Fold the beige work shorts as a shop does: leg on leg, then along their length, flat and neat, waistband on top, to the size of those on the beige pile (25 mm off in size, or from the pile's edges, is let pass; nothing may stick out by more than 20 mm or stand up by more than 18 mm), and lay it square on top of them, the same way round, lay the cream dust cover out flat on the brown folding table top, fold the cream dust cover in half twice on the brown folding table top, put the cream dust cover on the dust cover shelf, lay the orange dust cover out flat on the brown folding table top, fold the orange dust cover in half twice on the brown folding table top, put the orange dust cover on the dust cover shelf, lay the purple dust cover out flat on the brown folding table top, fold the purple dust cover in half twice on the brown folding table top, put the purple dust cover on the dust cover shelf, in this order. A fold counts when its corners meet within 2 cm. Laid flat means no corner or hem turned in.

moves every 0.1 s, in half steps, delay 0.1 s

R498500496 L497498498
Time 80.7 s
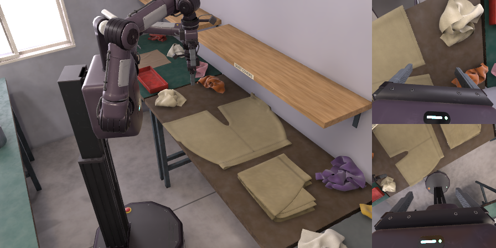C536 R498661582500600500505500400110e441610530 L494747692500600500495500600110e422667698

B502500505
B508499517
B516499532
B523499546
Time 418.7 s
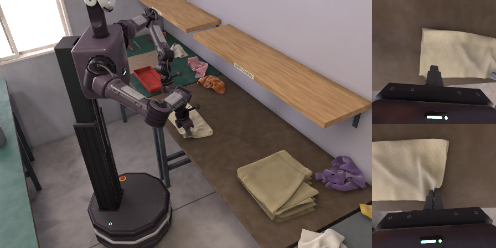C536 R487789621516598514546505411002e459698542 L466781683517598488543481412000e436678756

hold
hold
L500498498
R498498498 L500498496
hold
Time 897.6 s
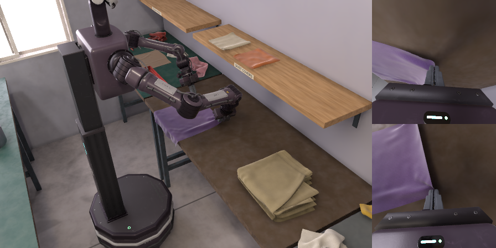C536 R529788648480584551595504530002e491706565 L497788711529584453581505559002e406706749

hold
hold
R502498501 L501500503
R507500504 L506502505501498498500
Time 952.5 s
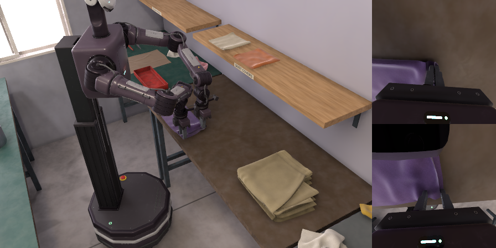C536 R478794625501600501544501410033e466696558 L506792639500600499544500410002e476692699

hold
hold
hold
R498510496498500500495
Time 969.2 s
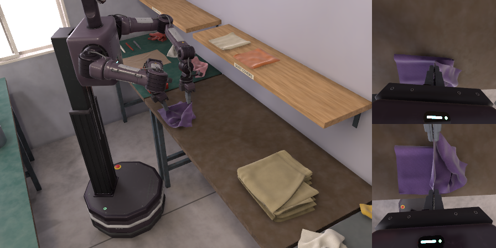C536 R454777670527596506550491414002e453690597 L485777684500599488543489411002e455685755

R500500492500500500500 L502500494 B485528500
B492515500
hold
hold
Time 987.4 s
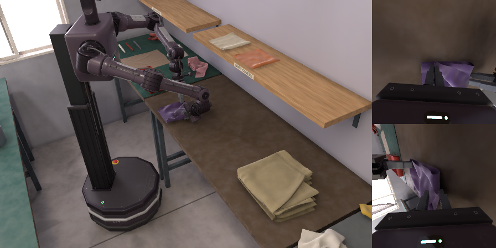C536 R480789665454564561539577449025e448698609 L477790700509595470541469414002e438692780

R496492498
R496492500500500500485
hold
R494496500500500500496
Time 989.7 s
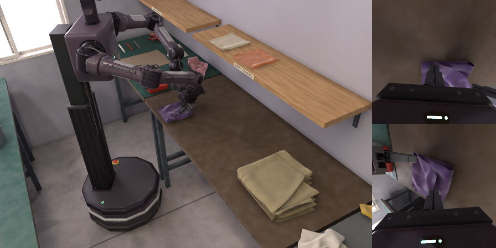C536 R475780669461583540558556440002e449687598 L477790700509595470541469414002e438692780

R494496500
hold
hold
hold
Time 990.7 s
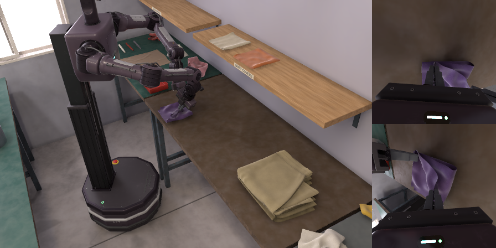C536 R475780669462585537560553440001e449686599 L477790700509595470541469414002e438692780

hold
R496498498500500498500
R494494500498498494500
R488488505497496490500
R484484509495492482500
R481482511491490478500
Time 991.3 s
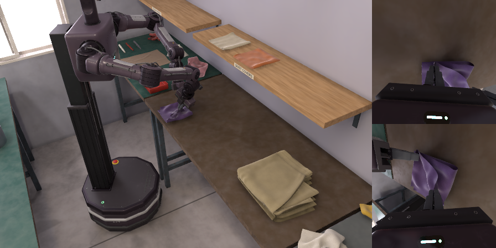C536 R474779670466588535564548440001e448685596 L477790700509595470541469414002e438692780

R477482515489490477500
R477486515489490477500
R475492515489488477500
R473494515489488477500
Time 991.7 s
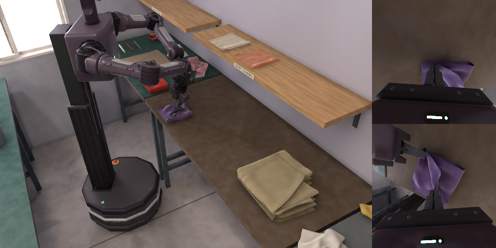C536 R469775673481595525576531443001e449681596 L477790700509595470541469414002e438692780

R471498514491488478500
R471500514491490480500
R473502515491492482500
R473502515491490482500
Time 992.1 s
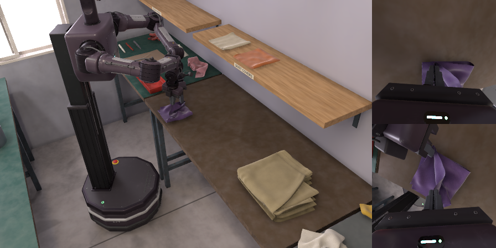C536 R463775677494598517584514448001e450680600 L477790700509595470541469414002e438692780

R473502515489490483500e510488538
R473504515489490483500
R473508515489490483500
R473510511487490483500
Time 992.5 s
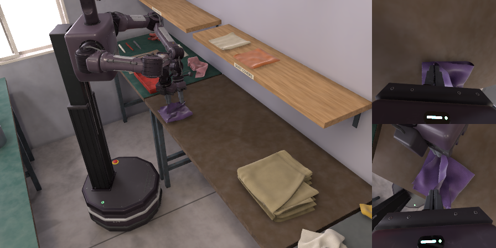C536 R458776681507599509589498454001e452678608 L477790700509595470541469414002e438692780

R475512511487490483500
R476516509489490485500
R476520507489492485500
R478520509489492485500
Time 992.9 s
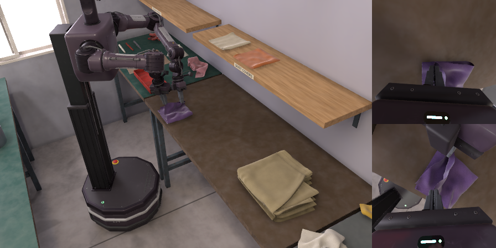C536 R453780683519598500591483462001e453680620 L477790700509595470541469414002e438692780

R480522509487492487500
R480520507487492489500
R484514505490494493500
R490508501492498494500
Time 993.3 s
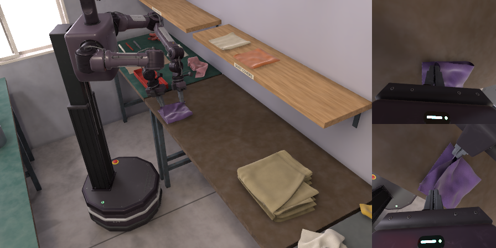C536 R448785686528596493591471469001e451683632 L477790700509595470541469414002e438692780

R496504498
hold
hold
R496502500
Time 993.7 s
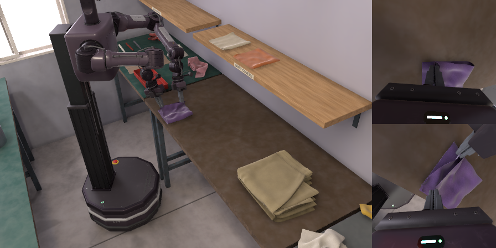C536 R448786686530595490590469470001e451683634 L477790700509595470541469414002e438692780

R494504500
R492506502500500498500
R490508503 L498498500
R490508503498500498500
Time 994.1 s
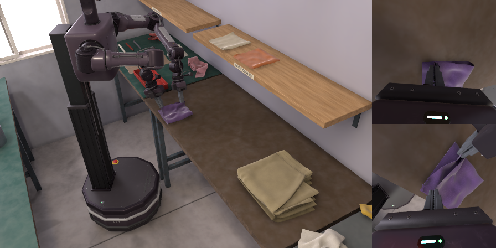C536 R447787687530595490590468470001e450685635 L477790700509595470541469414002e438692780

R490508503 L498500500
R490510505500498498500 L498500500
R490510505500500496500
R490506503 L498498500
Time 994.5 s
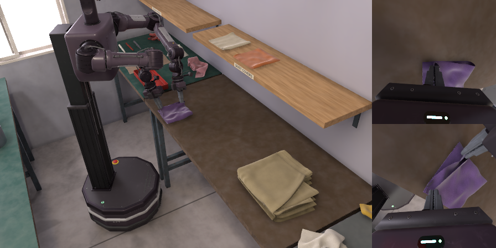C536 R446789688532594490590466471001e449687638 L476790701508595470541469414002e438692780

R492504500500500500515 L498498500500498498514
R494502498500498500506 L500498500500498498507
hold
hold
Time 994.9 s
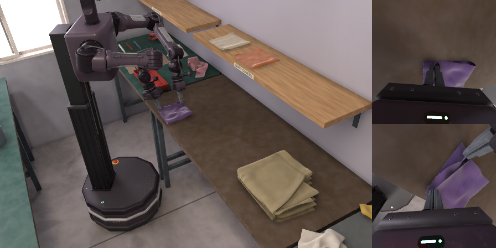C536 R445790688533594489589466471003e449687639 L476790701509595470542469415016e438692781

hold
L498500498
hold
L498498498500500500497
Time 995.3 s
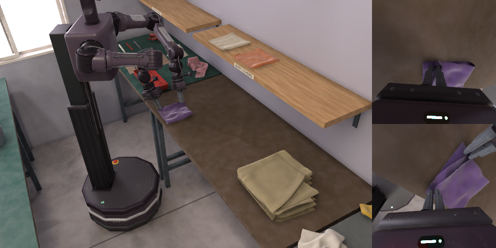C536 R445790688533594489589466471004e449687639 L476790701509595470542469415008e438692781

L498498498
L498498498500500500507
hold
hold
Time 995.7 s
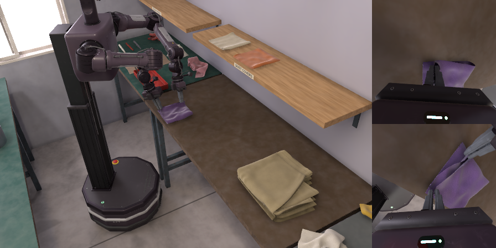C536 R445790688533594489589466471004e449687639 L476790701509595470542469415003e438692781

hold
L498498498500500500497
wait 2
L500498500502500500509
hold
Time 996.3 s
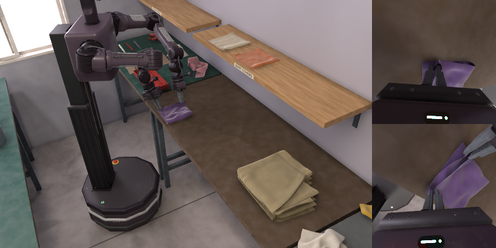C536 R445790688533594489589466471005e449687639 L476790701509595470542469414002e438692780

hold
L498500498
hold
hold
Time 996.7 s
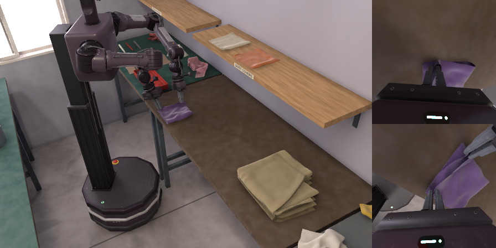C536 R445790688533594489589466471004e449687639 L477790701509595471542470414007e438692780

R498498498500500500505 L498498498500500498507
R496498498 L496496500
R494496500500500500509 L494494504500500500507
R492496500 L494494506
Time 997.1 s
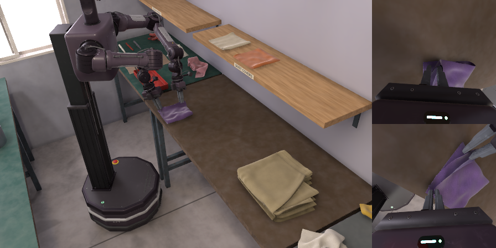C536 R444790688533594489589466471013e449687639 L476790701509595470542469414021e437692781

R492496500500500500504 L494494506500500500506
R494496500 L494496506
R494496500500500500505 L496496504500500500507
R492496500 L496494504
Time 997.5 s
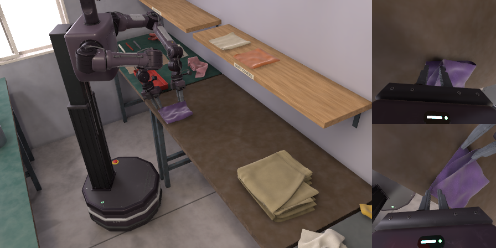C536 R443789689532594489590466471022e449687640 L475789703509595470542469414034e436691782

R492494500 L494494506
R492494500 L494494506
R492494500 L496494504
R494490500502502504500 L496490502
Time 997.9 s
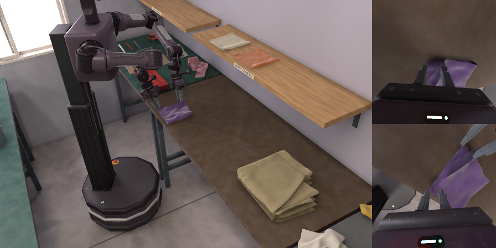C536 R442788689532594489590466471022e448687640 L475788704509595470542469415034e435690784

R494484500502504508500 L496484502
R494476498505508512500e509482479 L496474502
R496468498509512516507e512468469 L496468502500500500507
R498468492515516515500e516460453 L496470500504500502500
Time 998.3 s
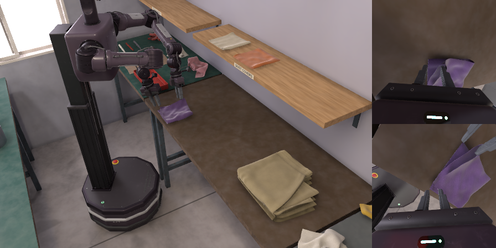C536 R441783689523597492590475465022e450683635 L474783705509595470542469415034e434688786

R501472486519518511512e515458443 L498476498508500506511
R505478478520520507500e512470431 L500480492512502507500
R507482474522520503506 L502484492516500507512
R507486474522520501500 L504488492516500507500
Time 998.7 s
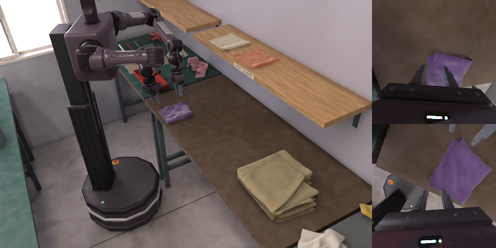C536 R442778685517598504585487449040e453676621 L475779705505598479543479412050e439686781

R509490474520520499500 L502492492516500507500
R507494480516514497500 L502494494512500505500
R503496486510508497500 L500498496508500504500
R500498494504504498500 L498498500504500502500
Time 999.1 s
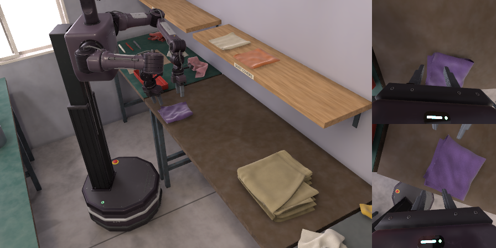C536 R444777681520597514579493438040e452677609 L475778703501599488543489411050e444685774

hold
hold
hold
hold
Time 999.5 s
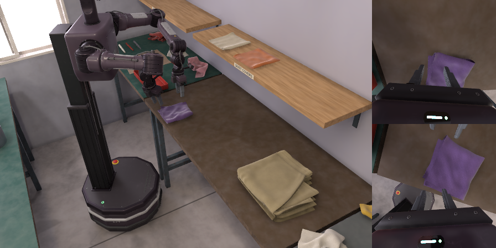C536 R444777681520597514578493438040e452677608 L475778704500599488543489411050e444685774

hold
hold
R500500498
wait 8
R500500492502504500500
R503500486502510500492
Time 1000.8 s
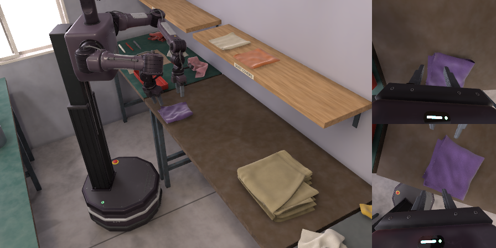C536 R444777681520597514578493438040e452677608 L475778704500599488543489411050e444685774

R507500480502514502500
R509500476502518502487
R511502475502520502500
R511502475502520502480
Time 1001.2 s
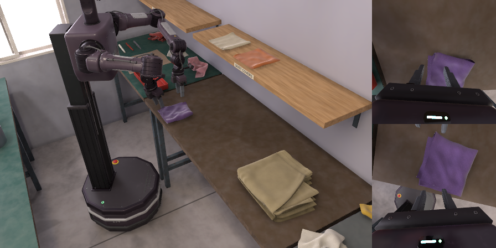C536 R447778675521597513568495427028e451678602 L475778704500599488543489411050e444685774

R511502475502518500500 L498500498
R509500476502518500500
R507500480502514502500e495496482
R503500488500508500500 Le504498496
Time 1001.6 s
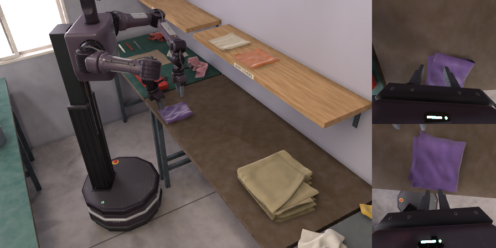C536 R449778671521597512559497419020e450678598 L475778703500599488543489411050e444685774

R502500494500504500500
hold
hold
hold
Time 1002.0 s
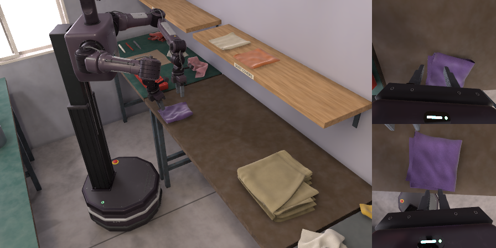C536 R450778670521597511557497418020e449677597 L475778703500599488543489411050e445685774

R498500506494500500500 L500500492496500504500
R499500514488500501503 L501502484492498508491
R497502526482500503500 L501504478487498511500
R498504530478500503500 L503508474485498513484
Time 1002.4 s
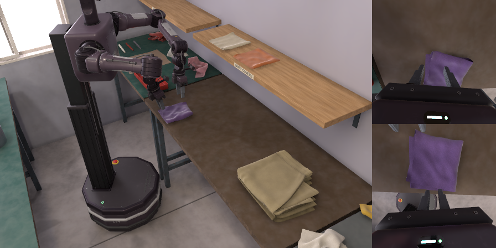C536 R450779673520598503557491418020e452678607 L476779700495598482545487412050e445686773

R498506532478500503500 L503510472485498513500
R498508532480500503509e503496588 L501512472485500511478
R498510530484500501500 L501512476488500509500
R498512530488500501500 L499514482492498506496
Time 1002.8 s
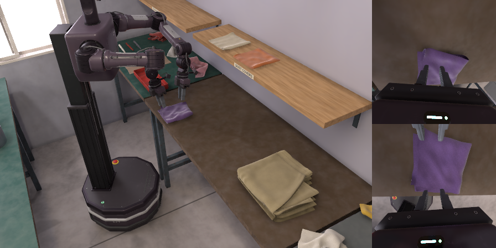C536 R450781681518598488558480421030e452678626 L477782695486595472547481414028e446689771

R495514528 L499514488494498504500
R497516528498500500500 L500516492
R497520526 L498518494
R497522522 L498520496
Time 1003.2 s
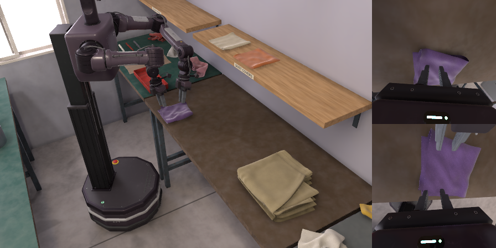C536 R450784686518597485558478421030e451681633 L477785693485594469548480415024e446691769

R497516516 L498514498
R499510510 L498508498
R498506504 L498506498
R498506500 L498504498
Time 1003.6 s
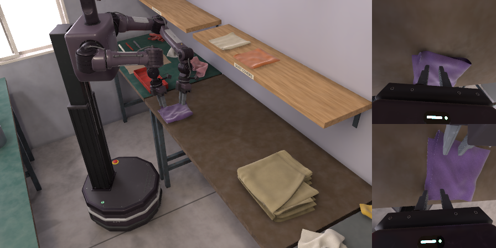C536 R450788690518597485557478421030e450684638 L477789693485594469548480415024e446693768

R498508498 L498504498
R498512498 L498506498
R498512498 L498508500
R498512500 L498506500
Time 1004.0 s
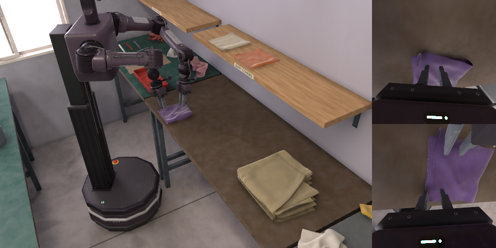C536 R449790690518597485558478421030e449686638 L477790693485594469548480415024e446694768

R498512500 L498506498
R498512498 L498506498
R498508496 L498504500
R498504498
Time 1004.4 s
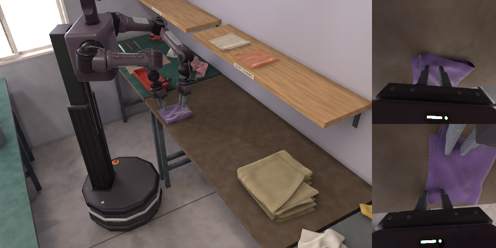C536 R449793690518597486558478421030e449687639 L477792693485594469548480415024e446694767

R498506498 L498500498
hold
R496506496 L496500500
R496506494 L494498500
R492504492 L492498502
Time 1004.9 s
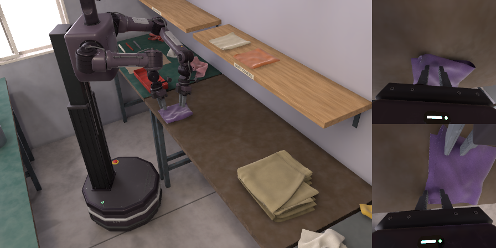C536 R449793690518597486558478421030e449687639 L476792693485594469548480415024e446695768

R489504491 L490498503
R489504489 L488498503
R487504489 L488498501
R487504489e498498506 L490498501
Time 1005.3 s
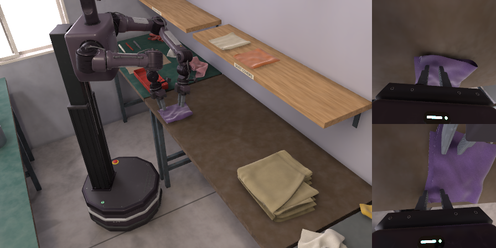C536 R448793689518597486557478421030e449688638 L474792694485594469548480415024e445695769

R489504489 L490498503
R489504491 L488500505
R489504491 L488500505
R489504489 L490498503
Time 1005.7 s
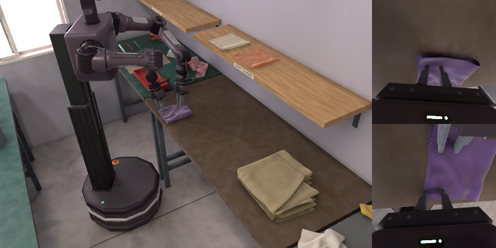C536 R446793688518597486557478421030e449687637 L472792695485594469548480415024e444694771

R489504489 L490498503
R489504491 L492500502
L494500500
hold
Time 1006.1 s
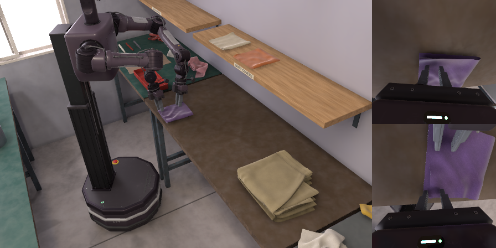C536 R445793687518597486557478421030e449687637 L471792696485594469548480415024e443694772

L498498498
R496496494 L498490498
R496486494 L498482500
R500472494 L500472500
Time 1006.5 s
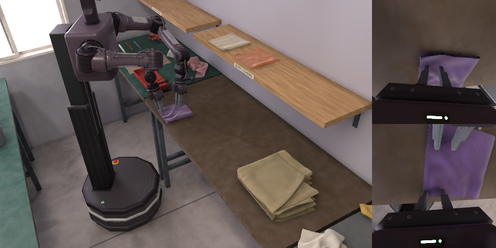C536 R445792687518597486558478421030e450686637 L471790696485594469548480415024e443694773

R499464490502500500496 L498466500502500500500
R503464482506500498500 L498466504504502498500
R507466476510500497500 L500468506506502496506
R507472472512500499506 L502474508508500498500
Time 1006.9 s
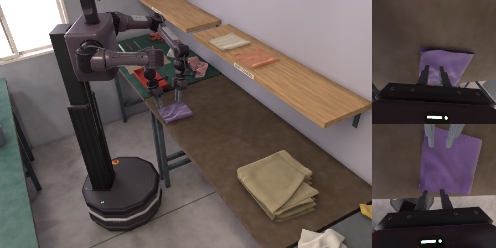C536 R446785684519598489557480421027e451683632 L471784697486595471547481414024e443691774

R506476468514500499494 L503478510510502497500
R508480466516500497500 L501482512510502495500
R508484464516500497500e502480420 L501486514510502495500
R506488462516500497500e494482420 L503488514510502495500e510482493
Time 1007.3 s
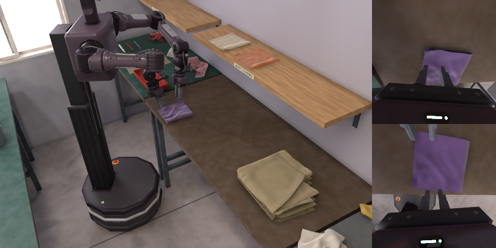C536 R448780676520598501557489419020e452677613 L472779700488597479546486412030e444688774

R506490464518500497500e488488419 L503492512512502495500e511484487
R505494472514500497500 L502494508510502497500
R503496482508500500500 L500496504
R500498494504500500500 L498498504
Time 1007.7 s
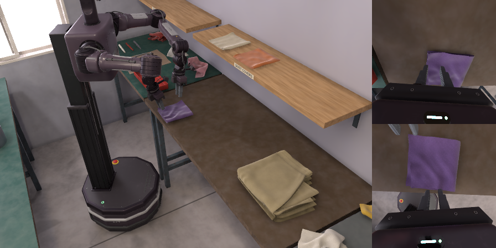C536 R449778670521597511557496418020e450675599 L473778702490598485544491411030e445685773

hold
R498500500
hold
R500498496500500500503 L498498498502500498500
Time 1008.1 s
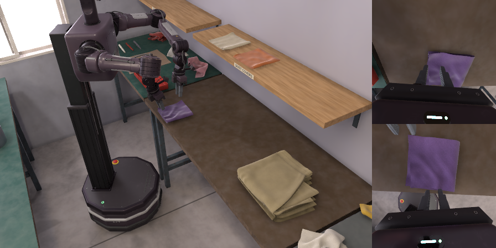C536 R450778670522597511557497418020e450675599 L473778703490598485544491411030e445685773

R504500492498502502500 L494498498
R507502484498504504510 L488500501
R515504475498504506500 L482500503502500498500
R520504467496506508511 L476500501502500496500
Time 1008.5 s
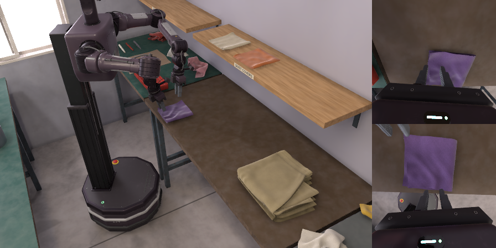C536 R452779667519598510555497417030e449675596 L471778703491599486544491411030e445685774

R522506465497506510500 L472500499502502496500
R522506467497506510510 L470500500502502496494
R522508469496506508500 L466502498504500494500
R522510471496506508507 L462504496504500494500
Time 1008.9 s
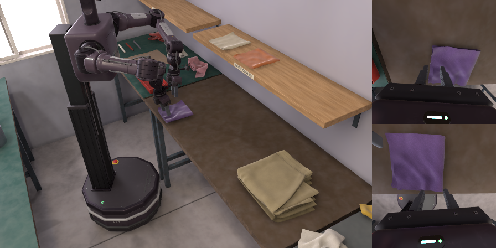C536 R457780660512599506551499414048e447675591 L465779703495599488543491410030e443686776

R519512473 L460504492504502496504
R515512479 L459504490504502496500
R511512483e498498498 L457506488
R511512487 L459506486502500496500
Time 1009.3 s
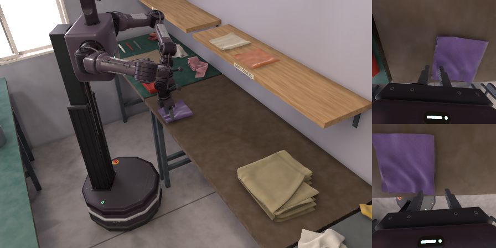C536 R461783655510599505550499414055e446675589 L456780701498600490542492410024e443687776

R510510491500500500500 L461506486504500496500
R506512492 L459506486504502496500
R508512494 L461506484
R506512496 L463506484502502498500
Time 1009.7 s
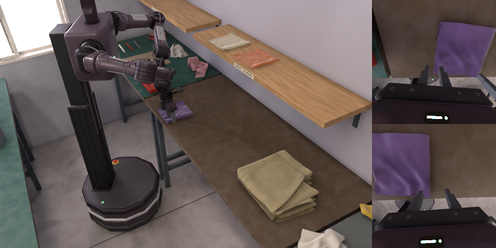C536 R464786653509599505550499413055e446676589 L448782698501600492541493409024e444690773

R502508498 L471504486
R500504500 L481502491
R498504500 L492502496
R498504500
